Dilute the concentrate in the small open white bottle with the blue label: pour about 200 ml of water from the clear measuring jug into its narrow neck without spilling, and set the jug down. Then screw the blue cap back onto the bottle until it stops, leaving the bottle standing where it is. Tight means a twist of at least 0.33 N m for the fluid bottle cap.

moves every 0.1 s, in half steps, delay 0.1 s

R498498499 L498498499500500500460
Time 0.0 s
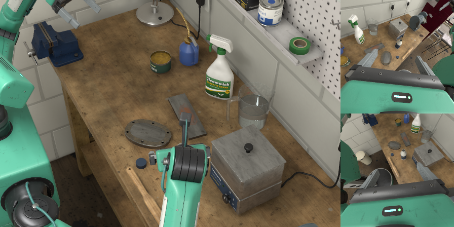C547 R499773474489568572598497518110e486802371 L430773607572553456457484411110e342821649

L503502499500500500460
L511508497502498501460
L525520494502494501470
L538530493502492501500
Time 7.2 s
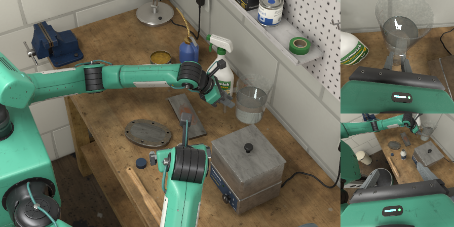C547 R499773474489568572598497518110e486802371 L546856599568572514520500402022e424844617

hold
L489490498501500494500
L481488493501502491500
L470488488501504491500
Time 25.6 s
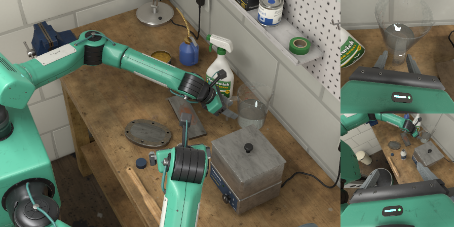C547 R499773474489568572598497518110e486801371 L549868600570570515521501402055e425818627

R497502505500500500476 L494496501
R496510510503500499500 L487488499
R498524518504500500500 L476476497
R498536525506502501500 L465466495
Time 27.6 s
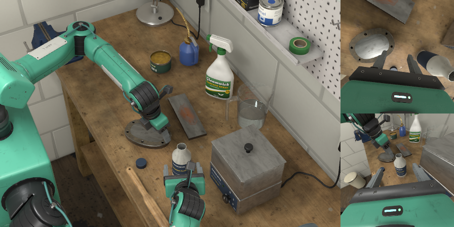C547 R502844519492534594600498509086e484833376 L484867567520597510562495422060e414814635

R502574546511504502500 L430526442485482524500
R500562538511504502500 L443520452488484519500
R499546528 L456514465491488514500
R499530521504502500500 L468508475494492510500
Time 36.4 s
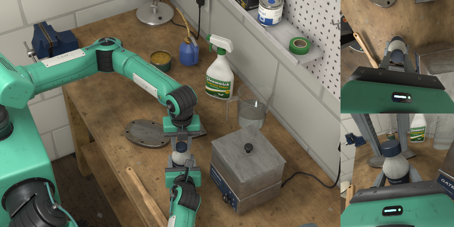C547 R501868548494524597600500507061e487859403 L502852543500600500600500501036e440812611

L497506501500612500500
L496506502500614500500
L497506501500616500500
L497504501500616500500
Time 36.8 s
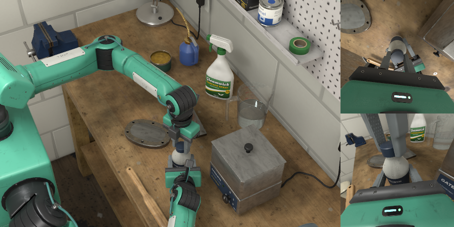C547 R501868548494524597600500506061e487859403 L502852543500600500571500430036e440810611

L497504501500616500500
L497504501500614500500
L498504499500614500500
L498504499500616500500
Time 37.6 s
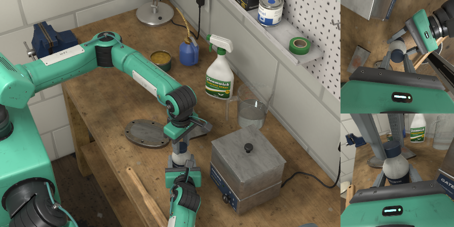C547 R501868548494523597600500506061e487859403 L502853543501600500426501433036e440807612

L498502499500614500500
L497502498500616500500
L498502499500616500500
L498502499500616500500
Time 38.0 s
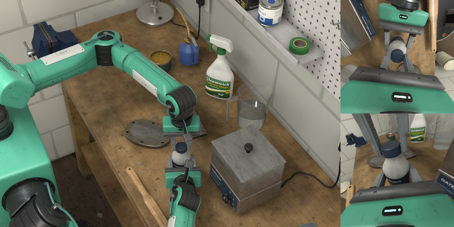C547 R501868548494523597600500507061e487859403 L502853543501600500400501508036e440806612

L497502498500616500500
L497502498500616500500
L497502498500616500500
L497502501500612500500
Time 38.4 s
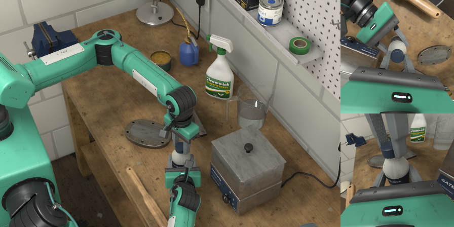C547 R501868548494523597600500507061e487859403 L502853543501600500437500578036e440805612

L496500500500594500500
L497500501500572500500
L496500500500542500500
L496500500
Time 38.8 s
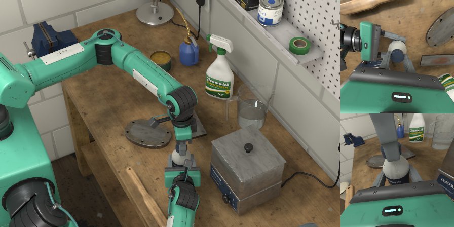C547 R501868548496524597600499504061e487859403 L502853543500600500489500599036e440805612

L494500501500512500500
hold
R494496501502494501525 L494500501500508500524
hold
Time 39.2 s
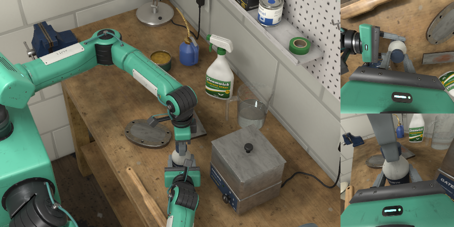C547 R501868548496524597600499504061e487858403 L502853543501600500492500600036e440805612

hold
hold
R494498499
R495496492 L497490501
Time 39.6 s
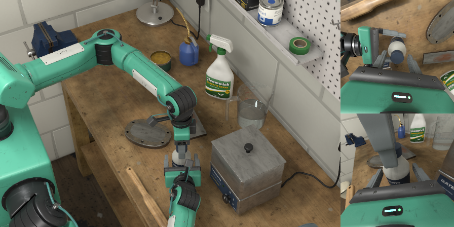C547 R501867548494523597600500506086e487859403 L502853543500600500495500600060e440805612

R497492486 L497478501
R498486473 L497462501
R500482462 L497452501
R500478451 L497440501
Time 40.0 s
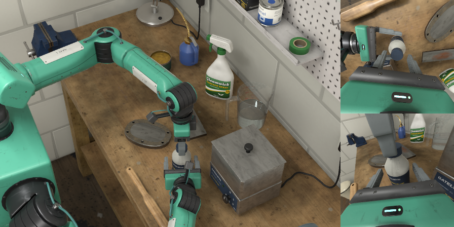C547 R501866544494523597600500507086e487857400 L502848543500600500496500600060e440803612

R501476446 L497434501
R499476450 L496436500
R499480457 L497444501
R499484468 L497458501
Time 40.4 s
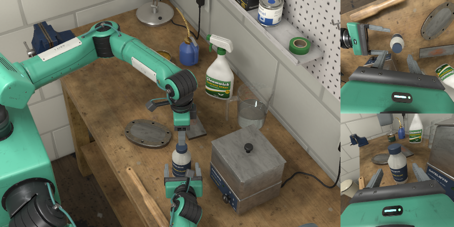C547 R502862533494523597600500507086e484853390 L502835543501600500496500600060e440796611

R500490481 L497472501
R498494492 L497486501
hold
hold
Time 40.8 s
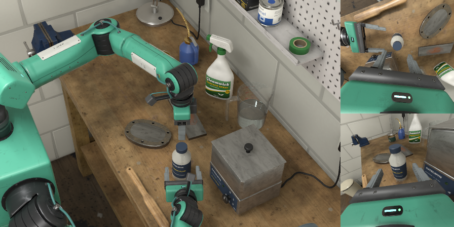C547 R502860529494523597600500507086e482851386 L502831543500600500496500600060e441793611

hold
hold
hold
hold
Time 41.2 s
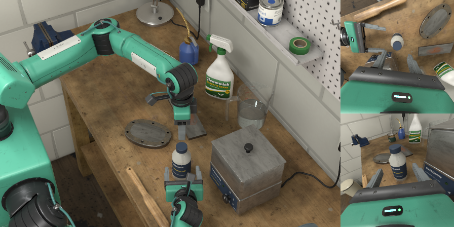C547 R502860530494523597600500507086e482851386 L502831543500600500496500600060e441793611

hold
hold
hold
hold
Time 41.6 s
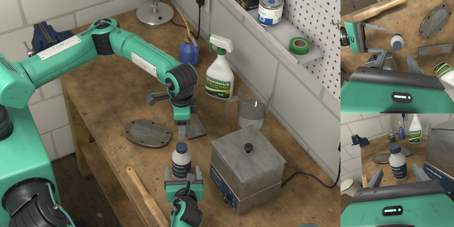C547 R502860530494523597600500507086e482851386 L502831543500600500496500600060e441793611

hold
hold
hold
hold
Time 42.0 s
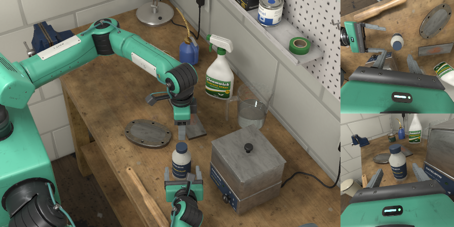C547 R502860530494523597600500507086e482851386 L502831543500600500496500600060e441793611

hold
hold
hold
hold
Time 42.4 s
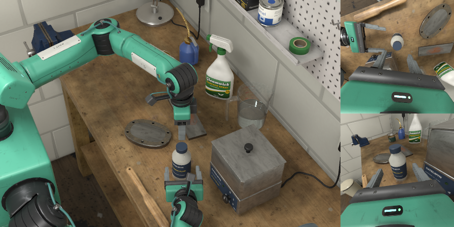C547 R502860530494523597600500507086e482851386 L502831543500600500496500600060e441793611

done
